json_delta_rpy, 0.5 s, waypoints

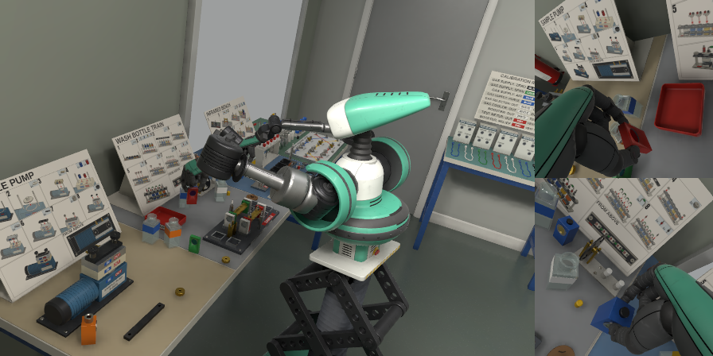R 607 -144 140, 0 -1 -100, 90 44 0, 14, tips 15 26 124, 15 68 125, 6 44 63, -10 42 57, -22 42 52. L 500 240 181, 0 0 -100, -53 -85 0, 16, tips 16 -25 124, 16 -69 125, 6 -45 62, -10 -43 56, -22 -42 51. Base. Camera -440 1208 882, 51 -75 -42, -77 -61 17

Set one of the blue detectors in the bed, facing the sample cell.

{"right": {"position": {"x": -59.1, "y": 10.6, "z": 45.9}, "rotation": {"roll": -0.1, "pitch": 0.3, "yaw": -32.6}, "grip": 0.00, "thumb": {"thumb_x": 1.8, "thumb_y": 20.6, "thumb_z": -6.7}, "index": {"index_x": 2.9, "index_y": -21.6, "index_z": -7.3}, "middle": {"middle_x": 0.0, "middle_y": 0.7, "middle_z": -0.5}, "ring": {"ring_x": -0.8, "ring_y": 0.7, "ring_z": -0.6}, "little": {"little_x": 0.4, "little_y": -0.2, "little_z": 0.1}}, "left": {"position": {"x": 0.0, "y": 0.1, "z": -0.1}, "grip": 0.01, "thumb": {"thumb_x": 2.0, "thumb_y": -18.8, "thumb_z": -5.1}, "index": {"index_x": 2.0, "index_y": 18.0, "index_z": -5.1}, "middle": {"middle_x": 0.0, "middle_y": 0.0, "middle_z": -0.1}, "ring": {"ring_x": -0.4, "ring_y": 0.4, "ring_z": -0.5}, "little": {"little_x": 0.4, "little_y": 0.0, "little_z": 0.0}}, "base": {"forward": -0.1, "left": 0.0, "turn_left": 0.0}}
